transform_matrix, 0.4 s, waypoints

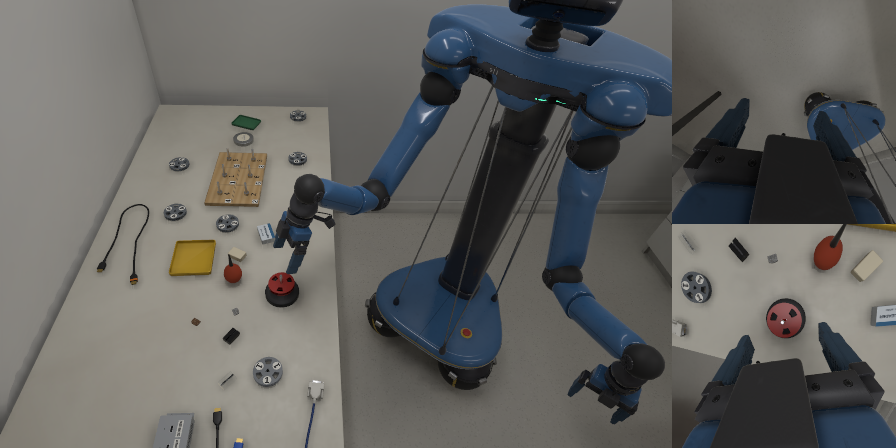R 659 -298 154, 32 -11 -94, -43 -90 -4, 94. L 412 522 1, 0 0 -100, 0 -100 0, 94. Base. Camera 1181 260 1056, -56 -42 -71, -63 77 4
right matrix: 0.841 -0.432 0.324 0.659 -0.421 -0.901 -0.110 -0.298 0.339 -0.044 -0.940 0.154; gripper: 0.094
left matrix: 1.000 0.000 0.002 0.412 0.000 -1.000 0.001 0.522 0.002 -0.001 -1.000 0.001; gripper: 0.094
base: 0.000 0.000 0.000

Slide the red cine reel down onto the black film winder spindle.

right matrix: 0.841 -0.434 0.324 0.653 -0.422 -0.900 -0.110 -0.298 0.339 -0.044 -0.940 0.158
left matrix: 1.000 0.000 0.002 0.413 0.000 -1.000 0.001 0.521 0.002 -0.001 -1.000 0.001
base: 0.000 0.001 0.000
